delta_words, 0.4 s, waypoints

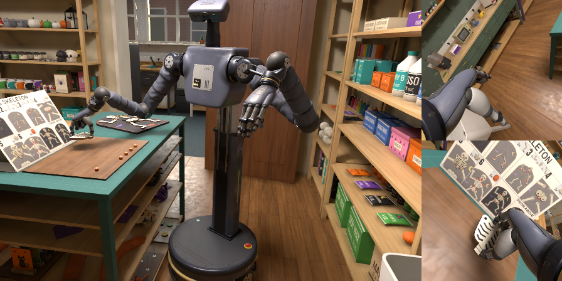R -611 445 1377, -1 100 -1, -100 -1 -7, 48, tips 15 4 125, 15 90 125, 6 44 65, -9 40 58, -21 40 52. L 136 256 895, 0 100 0, 64 0 77, 96, tips 15 12 123, 21 -106 124, 4 -106 125, -13 -107 122, -28 -104 102. Base. Camera 1382, 1 32 95, 100 -3 0

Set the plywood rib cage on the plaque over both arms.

R right 38 up 1 away 121 cw 2 tipright 1 close 15t501515500i501486500m500501498r499501499l500501499 L right 0 B500500500
